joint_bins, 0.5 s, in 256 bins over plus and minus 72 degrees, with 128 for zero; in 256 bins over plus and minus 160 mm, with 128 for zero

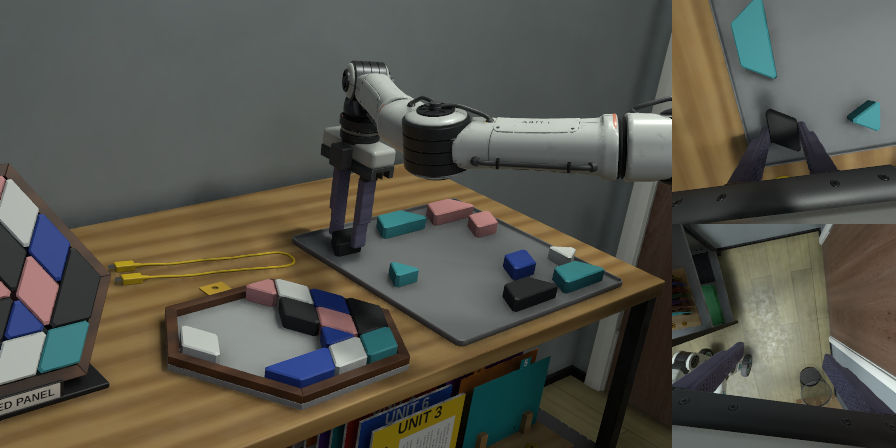R joints -40 125 36 75 118 -88 6, 483 -473 226, 0 0 -100, 0 -100 0, 128. L joints 72 55 -72 67 -100 89 -63, 534 450 32, 0 0 -100, -96 -28 0, 46. Torso joints 330. Base. Camera -821 1101 692, 83 -39 -39, -37 -92 11

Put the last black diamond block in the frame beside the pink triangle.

128 128 128 128 128 128 128 255 134 133 130 132 130 136 127 71 128 128 128 128
